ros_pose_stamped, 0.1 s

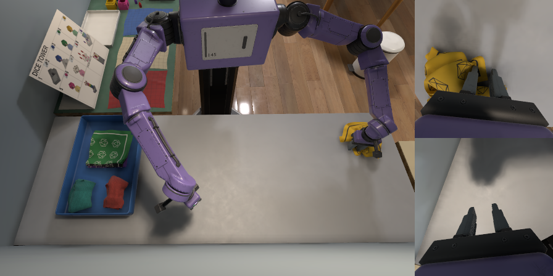R 644 -193 938, 2 6 -100, -76 -65 -5, 37. L 456 581 794, 3 8 -100, -28 -96 -8, 28. Base. Camera 783 -132 1757, -42 3 -91, 9 100 -1
right_pose: {position: {x: 0.6443, y: -0.1929, z: 0.9381}, orientation: {x: -0.907, y: 0.420, z: 0.004, w: 0.030}}
right_gripper: {position: 0.0368}
left_pose: {position: {x: 0.4564, y: 0.5808, z: 0.7940}, orientation: {x: -0.989, y: 0.140, z: -0.007, w: 0.042}}
left_gripper: {position: 0.0284}
base: {forward: 0.0000, left: 0.0000, turn_left: 0.000}

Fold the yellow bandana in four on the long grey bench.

right_pose: {position: {x: 0.6448, y: -0.1924, z: 0.9380}, orientation: {x: -0.907, y: 0.420, z: 0.004, w: 0.030}}
left_pose: {position: {x: 0.4580, y: 0.5856, z: 0.7915}, orientation: {x: -0.989, y: 0.140, z: -0.005, w: 0.043}}
left_gripper: {position: 0.0232}
base: {forward: -0.0002, left: 0.0000, turn_left: 0.000}
